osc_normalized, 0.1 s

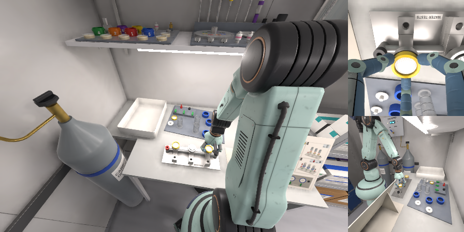R 260 -191 106, 1 0 -100, 92 40 0, 40, tips 0 -28 146, 24 14 145, -24 14 145. Base. Camera 41 170 724, 63 -35 -69, -48 -87 0

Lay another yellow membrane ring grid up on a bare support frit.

[0.002, -0.002, -0.009, 0.000, 0.000, 0.000, 0.64, 0.000, 0.000, 0.000, 0.000, 0.000, 0.000, 0.000, 0.000, 0.000, 0.000, 0.000, 0.000]
